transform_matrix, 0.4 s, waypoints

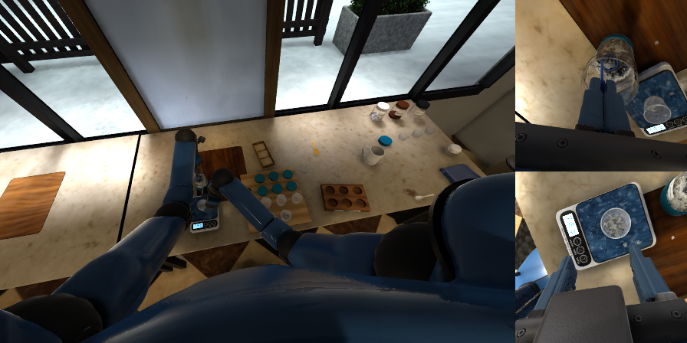R 461 139 159, 7 41 -91, 98 -17 0, 66. L 647 202 168, 6 15 -99, -73 -66 -15, 6. Base. Head -10 57. Camera 100 -13 922, 53 -10 -84, -18 -98 0
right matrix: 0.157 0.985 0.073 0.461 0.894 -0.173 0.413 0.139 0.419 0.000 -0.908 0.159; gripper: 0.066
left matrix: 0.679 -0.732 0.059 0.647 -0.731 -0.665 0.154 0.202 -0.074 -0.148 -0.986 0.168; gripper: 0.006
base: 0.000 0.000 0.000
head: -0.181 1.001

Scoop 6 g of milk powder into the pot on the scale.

right matrix: 0.157 0.985 0.073 0.460 0.894 -0.173 0.413 0.139 0.419 0.001 -0.908 0.159
left matrix: 0.674 -0.738 0.023 0.644 -0.731 -0.663 0.158 0.203 -0.102 -0.123 -0.987 0.140; gripper: 0.000
head: -0.181 1.000
